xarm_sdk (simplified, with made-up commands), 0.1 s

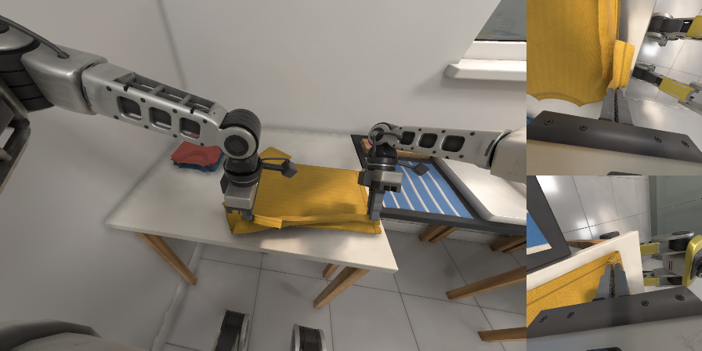R 424 -230 35, -64 0 -77, -77 -1 64, 5. L 343 88 85, -3 0 -100, -100 -2 3, 3. Base. Camera 120 14 438, 70 12 -70, 17 -99 0
right.set_servo_cartesian([424.3, -230.4, 34.8, 140.0, 0.2, -89.4])
right.set_gripper_position(35)
left.set_servo_cartesian([343.1, 88.1, 85.0, 178.4, -0.1, -89.1])
left.set_gripper_position(20)
base.move(0.0, 0.0, 0.0)

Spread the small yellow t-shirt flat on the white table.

right.set_servo_cartesian([424.2, -230.4, 34.7, 139.9, 0.2, -89.4])
right.set_gripper_position(45)
left.set_servo_cartesian([360.7, 89.9, 85.8, 175.8, 0.1, -89.0])
left.set_gripper_position(0)
